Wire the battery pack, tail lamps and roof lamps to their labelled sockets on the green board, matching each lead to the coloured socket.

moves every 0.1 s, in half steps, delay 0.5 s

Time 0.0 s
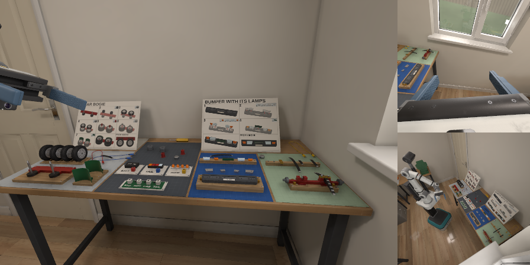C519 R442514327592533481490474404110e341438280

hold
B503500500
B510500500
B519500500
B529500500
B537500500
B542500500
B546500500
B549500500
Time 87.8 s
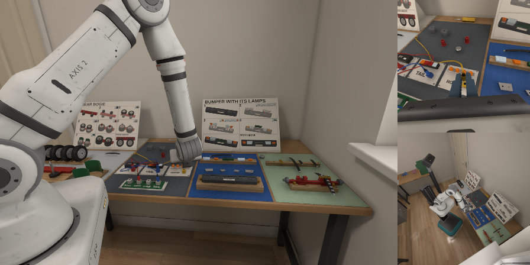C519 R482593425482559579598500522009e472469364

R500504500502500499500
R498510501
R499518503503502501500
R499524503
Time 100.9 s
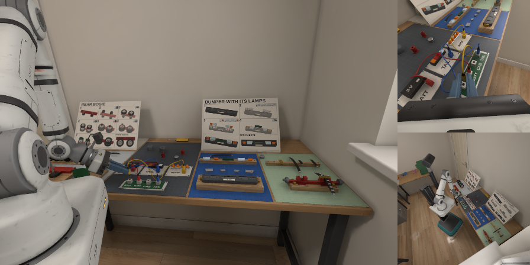C519 R428595409576559528535500406009e386468385

R496518502
R498518501
R500516500
R502514499
R500514500
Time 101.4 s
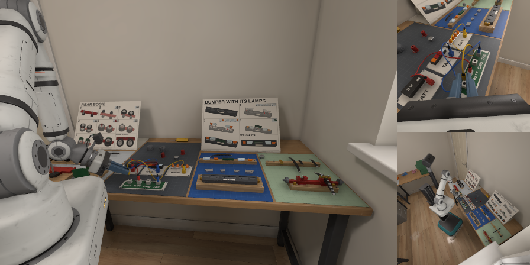C519 R427598410576558528535500406009e385470387

R500514500
R500514500
R500516500
R501518502
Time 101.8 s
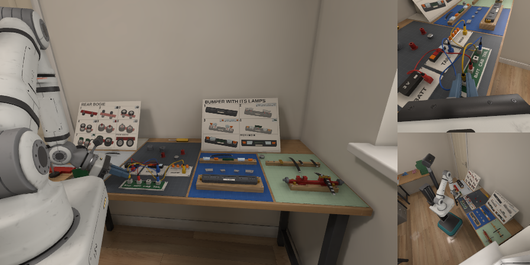C519 R427601410577558528535500406009e383474390

hold
hold
R501506502
R501502502497500504511
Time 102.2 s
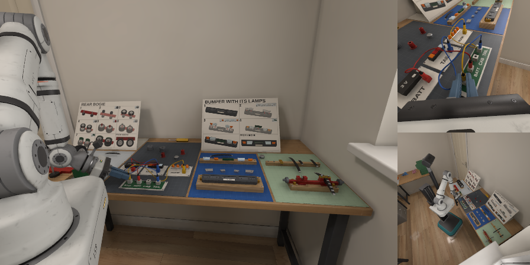C519 R427602410577557529535500406009e382476391

R501500502497500504500
hold
hold
hold
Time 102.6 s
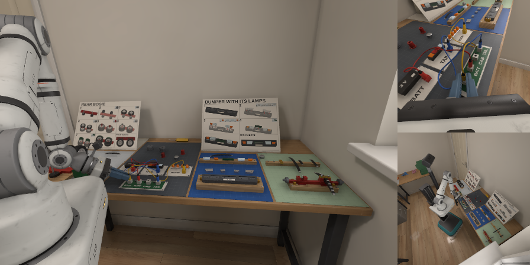C519 R427602410577557529534500406009e382476392

hold
R499498498
R491492496
R483480493
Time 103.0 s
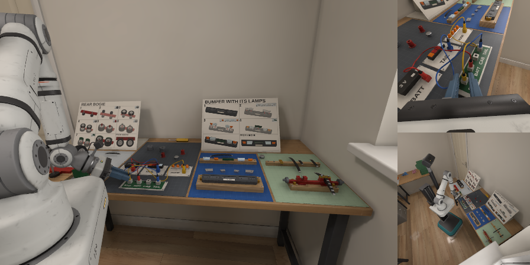C519 R427603410577558528534500406020e383476391

R478456491
R475436490500500500540
R476414492500500500540
R480398492500500500540
R488400495500500500540
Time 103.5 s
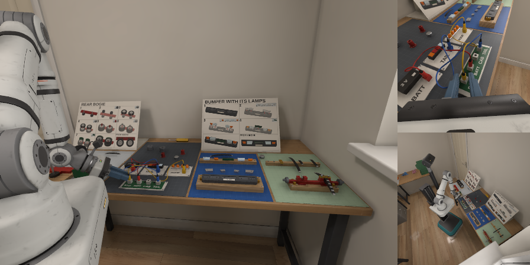C519 R425600409577558528534500406020e382473389

R497416499500500500540
R501440502500500500540
R503460501500500500540
R500482500499500498540
